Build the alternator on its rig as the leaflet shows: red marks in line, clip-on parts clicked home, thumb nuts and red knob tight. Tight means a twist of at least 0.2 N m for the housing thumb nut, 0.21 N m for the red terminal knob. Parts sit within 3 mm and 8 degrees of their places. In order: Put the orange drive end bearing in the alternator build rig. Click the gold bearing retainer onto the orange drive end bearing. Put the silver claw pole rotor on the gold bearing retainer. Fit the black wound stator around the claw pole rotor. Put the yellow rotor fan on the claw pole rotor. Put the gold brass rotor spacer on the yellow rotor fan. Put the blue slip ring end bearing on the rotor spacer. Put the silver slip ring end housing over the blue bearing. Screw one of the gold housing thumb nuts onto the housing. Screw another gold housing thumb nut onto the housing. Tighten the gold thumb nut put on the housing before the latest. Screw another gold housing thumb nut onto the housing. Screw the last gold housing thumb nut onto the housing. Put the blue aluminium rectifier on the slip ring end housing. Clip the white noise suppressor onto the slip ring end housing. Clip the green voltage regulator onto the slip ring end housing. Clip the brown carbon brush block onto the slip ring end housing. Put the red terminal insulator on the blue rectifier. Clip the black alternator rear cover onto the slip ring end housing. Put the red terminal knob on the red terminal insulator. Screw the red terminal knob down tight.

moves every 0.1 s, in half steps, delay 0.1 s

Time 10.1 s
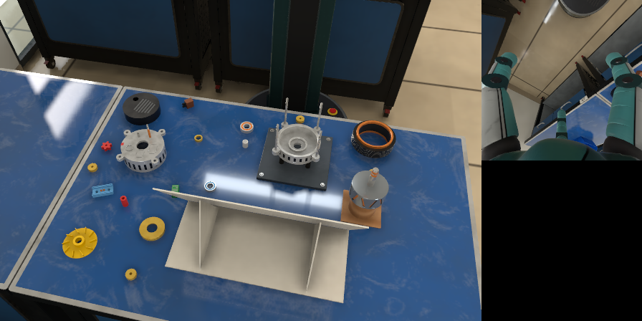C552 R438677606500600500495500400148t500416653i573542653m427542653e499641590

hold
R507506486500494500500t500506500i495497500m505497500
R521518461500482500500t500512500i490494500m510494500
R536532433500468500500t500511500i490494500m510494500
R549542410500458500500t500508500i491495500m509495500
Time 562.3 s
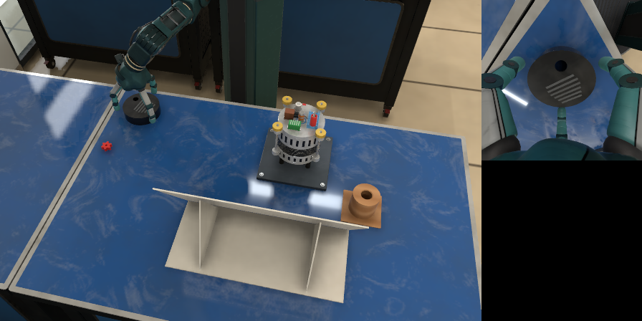C552 R422741494500600500600500508128t500428652i563536652m437536652e465682556

hold
Rt500504500i497498500m503498500
Rt500509500i492495500m508495500
Rt500512500i489493500m511493500
Ri489494500m511494500
Rt500505500i495497500m505497500
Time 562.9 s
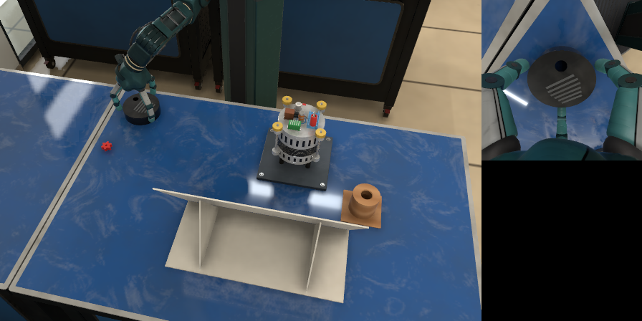C552 R422741494500600500600500508116t500434652i557533652m443533652e465682556

Rt500509501i479488499m521488499
Rt500527499i459476492m541476492
Rt500542493i445468480m556468480
hold
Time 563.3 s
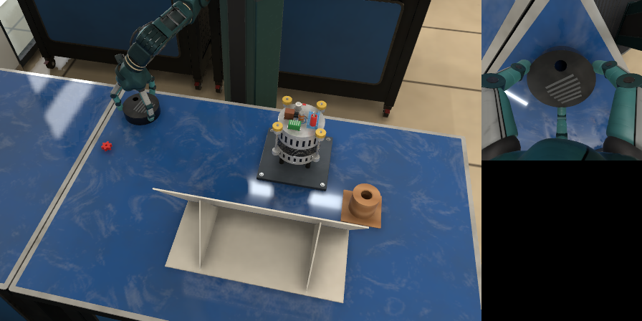C552 R422741494500600500600500508106t500438653i552530652m447530652e465682556

Rm554469480
hold
Rm553469480
Rt500540493i447469481m552469481
R502496501
R503474499497502501500t500539494i448469482m551470482
R506448499493504503500
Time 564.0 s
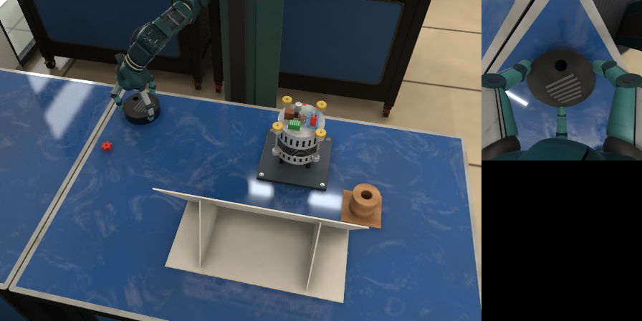C552 R422740494500600500600500508105t500439653i552530652m448530652e465682556

R516438494483512510500
R533442491471522514500
R552446484461534512500
R566446477452544506500
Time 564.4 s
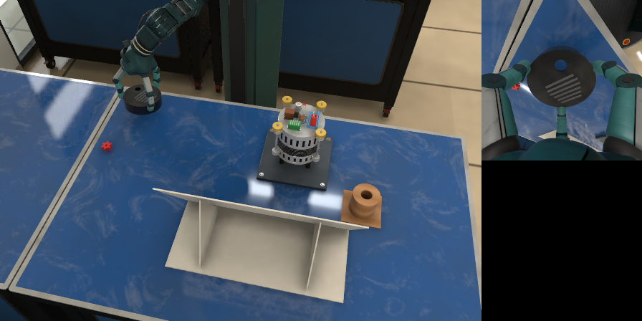C552 R426728492491598485600508495105t500439653i552530652m448530652e466682561

R574446473448550494500i449469482m551470482
R577448472446550483500i449469482m551470482
R578450471447546471500i449469482m551470482
R579450469448544462500i449469482m551470482
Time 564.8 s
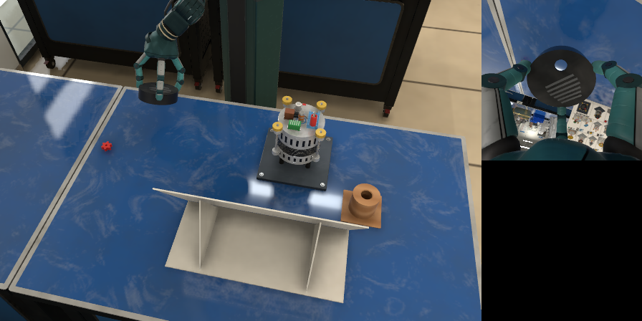C552 R440718486484589457593499463105t500439653i552530652m448530652e464681569

R579448469450540452500i449469482m550470482
R581448470453536444500i449469482m550470482
R582448468459532436500t500538493i449469482m550469482
R586450466464528428500i449469482m550469482
